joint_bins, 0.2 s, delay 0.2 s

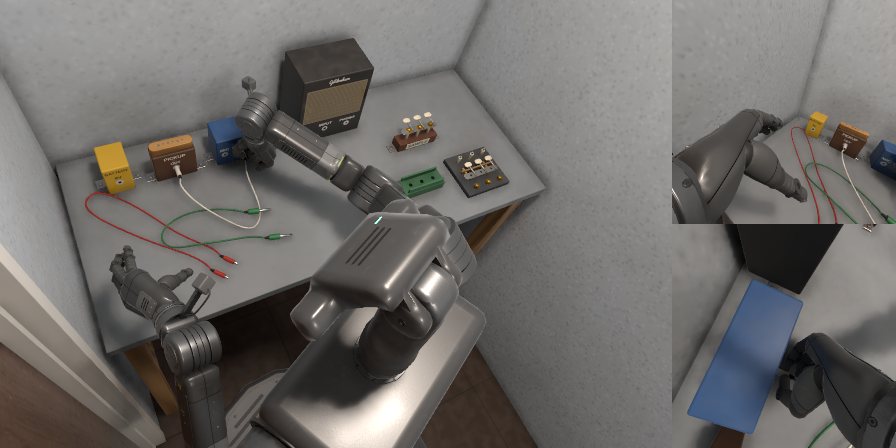R joints 40 34 -24 83 33 -105 143, 543 -349 852, 47 33 -82, -45 -71 -54, 0, tips 16 37 106, 19 55 108, 7 45 62, -10 43 56, -22 42 51. L joints 5 6 -33 134 -15 -68 73, 422 15 977, 49 -63 -60, -87 -44 -23, 96, tips 15 12 123, 21 -106 124, 4 -106 125, -13 -107 122, -28 -104 102. Torso joints 310. Base. Camera 13 231 1854, 20 -50 -85, -79 -59 16

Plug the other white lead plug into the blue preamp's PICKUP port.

126 128 128 131 128 127 130 1 128 128 128 128 128 128 128 128 128 128 128 128 128 128 128 128 128 128 128 128 128 128 255 128 128 128 128 128 128 128 128 128 128 128 128 128 128 128 128 128 128 128
